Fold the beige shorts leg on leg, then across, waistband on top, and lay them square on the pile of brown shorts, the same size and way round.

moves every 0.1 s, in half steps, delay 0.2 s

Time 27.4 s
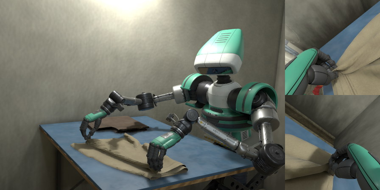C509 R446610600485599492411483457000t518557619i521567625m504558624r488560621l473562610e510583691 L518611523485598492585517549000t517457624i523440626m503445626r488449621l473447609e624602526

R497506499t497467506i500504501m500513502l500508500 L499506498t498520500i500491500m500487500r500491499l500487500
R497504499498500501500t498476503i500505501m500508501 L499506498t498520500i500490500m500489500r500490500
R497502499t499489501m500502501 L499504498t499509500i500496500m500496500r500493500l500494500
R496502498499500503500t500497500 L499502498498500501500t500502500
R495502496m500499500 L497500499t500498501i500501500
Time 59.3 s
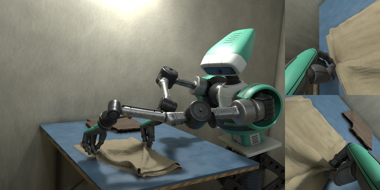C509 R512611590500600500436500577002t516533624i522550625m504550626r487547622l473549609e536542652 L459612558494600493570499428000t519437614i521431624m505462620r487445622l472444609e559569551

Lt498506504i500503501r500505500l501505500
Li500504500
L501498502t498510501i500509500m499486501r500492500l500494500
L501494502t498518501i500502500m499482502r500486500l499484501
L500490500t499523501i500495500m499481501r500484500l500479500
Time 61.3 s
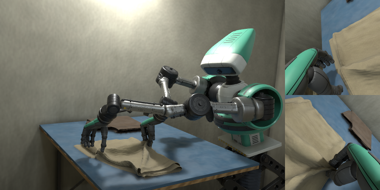C509 R512611590500600500436500577002t516533624i522550625m504550626r487547622l473549609e536542652 L459607559495600496568500426062t515492624i521415626m504415625r487414622l472412609e557561555

L509496506502504499500
L513500506
L512498507502504499500
L513504506503506498500
L514502507503506498500
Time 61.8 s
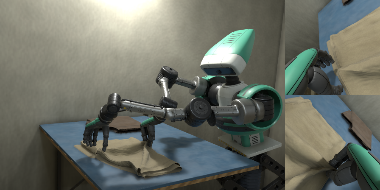C509 R512611590500600500436500577002t516533624i522550625m504550626r487547622l473549609e536542652 L462606561496600496565500424062t515492624i521415626m504415625r487414622l472412609e559568550

L515502509502504496500
L514502507502504496500
L513502509502504496500
L512504507
L510504505502502499500
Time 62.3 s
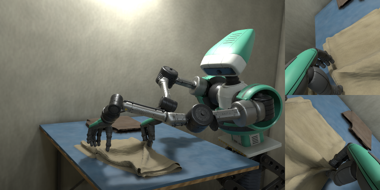C509 R512611590500600500436500577002t516533624i522550625m504550626r487547622l473549609e536542652 L465607563499600499562500421062t515492624i521415626m504415625r487414622l472412609e560572548

L508506502502502499500
L505506504
L502508503
L504510502
L503510501
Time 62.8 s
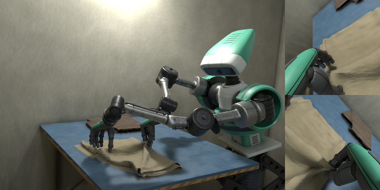C509 R512611590500600500436500577001t516533624i522550625m504550626r487547622l473549609e536542652 L467609564500600500560500420062t515492624i521415626m504415625r487414622l472412609e561575547

L502506499
L500502500
hold
L501498502
hold
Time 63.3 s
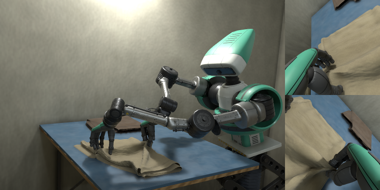C509 R512611590500600500436500577001t516533624i522550625m504550626r487547622l473549609e536542652 L467611564500600500560500420062t515492624i521415626m504415625r487414622l472412609e561576547

hold
hold
L500502500
L500506500
L500512500
L501514502
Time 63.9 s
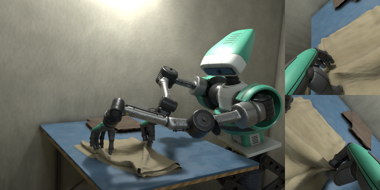C509 R512611590500600500436500577001t516533624i522550625m504550626r487547622l473549609e536542652 L467611564500600500560500420062t515492624i521415626m504415625r487414622l472412609e561576547

L501512502
L502510499
L502510499
L500510500
L500508500
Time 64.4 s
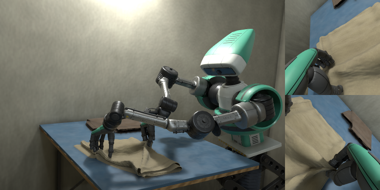C509 R512611590500600500436500577001t516533624i522550625m504550626r487547622l473549609e536542652 L467614564500600500560500420062t515492624i521415626m504415625r488414622l472412609e561578547

L501508502
hold
L500508500i501499500
Lr500501499
L502508499i501498500m500499501
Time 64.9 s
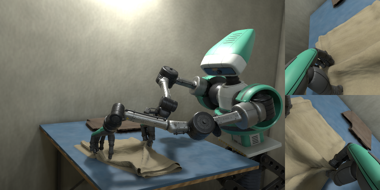C509 R512611590500600500436500577001t516533624i522550625m504550626r487547622l473549609e536542652 L467616564499600500560501420062t515492624i521416625m504415625r488414622l472412609e562578547

hold
Lt499499501
L500510500
hold
Lr499500501
Lr499499501
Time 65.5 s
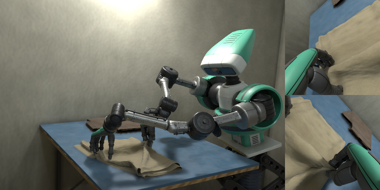C509 R512611591500600500436500577001t516533624i522550625m504550626r487547622l473549609e536542652 L467616564499600500560501420062t515492625i521415625m504415625r487414622l472412609e562578547

Lt500501500
Lt500498500i500502500m500501500r500505500l500505500
Lt500493500i500505500m500502500r501507500l500506500
Lt501485499i500508500m500504500
L502510499t501472496i499515499m500508499r500504500l500502500
Lt502463491i499520497m500511498r500504500l500503500
Lt503467490i500522496m500514498r500508500l500508500
Lt502477491i500520495m500514498r500511500l500512500
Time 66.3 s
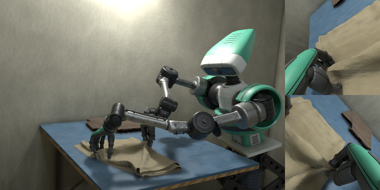C509 R512611591500600500436500577001t516533624i522550625m504550626r487547622l473549609e535542652 L467616564499600500560500420038t516475624i521423625m504421624r488421622l472418610e562578547

Lt501487495i500516497m500512499r500512500l500512500
Lt501488495i499514497m500510499r500510500l500509500
L502508499t501486494i499514496m500509499r500508500l500507500
L502510499t501484493i500515495m500509499r500507500l500506500
L501510497t502482492i500516495r500506499l501505500
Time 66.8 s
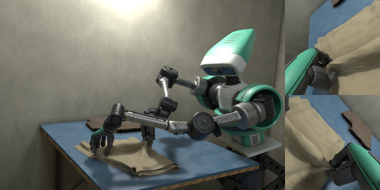C509 R512611591500600500436500577001t516533624i522550625m504550626r487547622l473549609e535542652 L467616564499600500560501420005t517457619i520438624m504437623r487434622l472433610e562578547

Lm500508498r500505499
Lt502480491i499518494m500509498r500505499l500503500
Lt502479490m500509497r500505500l500503500
Li499519493m501510497
Lt502478489r501505499l500503500
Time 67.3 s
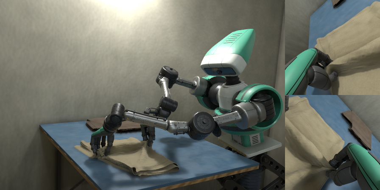C509 R512611591500600500436500577001t516533624i522550625m504550626r487547622l473549609e535542652 L467616564499600500560501420003t517458620i520439625m504440624r487441622l472440610e562578547

Lt502477489i500520493m501510497
Li500520492
Lt502476488m500510496r500504499l500501500
Li499521492l500502500
Lm500510496
hold
L502510499t501474487m500511496r501504499
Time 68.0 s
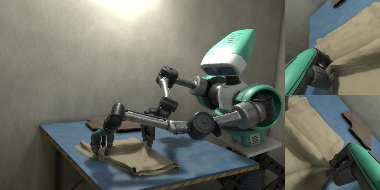C509 R512611591500600500436500577001t516533624i522550625m504550626r487547622l473549609e536542652 L467616564499600500560501420003t518458621i523440626m504441625r487444622l472444610e561578547

hold
Li496521491l500501500
Lr500504499
Lt500473486
Lm501511495
Lt499472486
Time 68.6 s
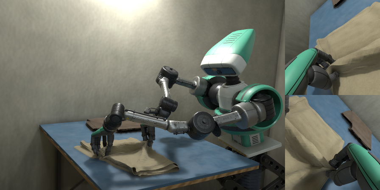C509 R512611591500600500436500577001t516533624i522550625m504550626r487547622l473549609e536542652 L467615564499600500560501420002t521459622i528442626m503443625r487446622l472446610e561578547

hold
L503510498i491519492l500501500
R500498500 L503504498
R498498501 L502500499i493521491
R498496501 L499496498499500498500
L500490500i500523490
R500494500 L501486502499500498500t501473486r500502500
